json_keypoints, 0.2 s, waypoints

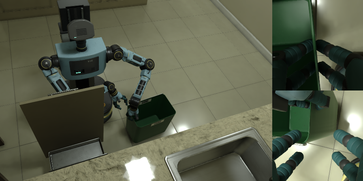R 268 248 380, 33 43 -84, 16 -90 -40, 43, tips 19 -30 131, 19 30 131, -19 30 131, -19 -30 131. L 364 299 305, 2 -2 -100, 0 -100 2, 0, tips 19 3 130, 19 -10 131, -19 -7 130, -19 6 130. Camera 1210 -190 1911, -54 31 -79, 36 93 12
{"right": {"points": [228.0, 196.4, 480.7, 263.2, 276.4, 392.6, 273.1, 219.4, 367.4], "thumb": [18.6, -29.6, 131.3], "index": [18.6, 29.7, 131.2], "middle": [-18.6, 29.7, 131.2], "ring": [-18.6, -29.7, 131.2]}, "left": {"points": [361.0, 301.9, 425.3, 364.0, 289.4, 305.6, 364.0, 309.4, 305.2], "thumb": [18.6, 2.7, 129.7], "index": [18.6, -10.3, 131.4], "middle": [-18.6, -7.0, 130.3], "ring": [-18.6, 6.0, 130.2]}}

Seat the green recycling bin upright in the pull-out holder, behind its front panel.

{"right": {"points": [227.8, 196.5, 480.6, 263.0, 276.6, 392.6, 273.0, 219.4, 367.3], "thumb": [18.6, -29.7, 131.3], "index": [18.6, 30.0, 131.5], "middle": [-18.6, 30.0, 131.5], "ring": [-18.6, -30.1, 131.5]}, "left": {"points": [377.0, 260.5, 427.4, 380.3, 254.6, 307.1, 380.3, 274.6, 307.8], "thumb": [18.6, -14.7, 118.7], "index": [18.6, 21.4, 111.0], "middle": [-18.6, 20.8, 112.1], "ring": [-18.6, -21.3, 111.9]}}
